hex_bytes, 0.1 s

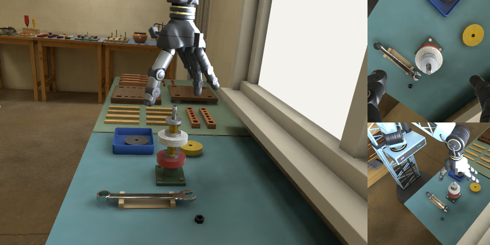R -4 195 753, -1 100 0, 69 0 73, 147, tips 0 -86 177, 30 123 159, 0 84 179, -30 123 159. Camera 441, 3 34 94, 100 -8 0

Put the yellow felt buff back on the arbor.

8008008008008008000068007E77F1800800800800800800800800800
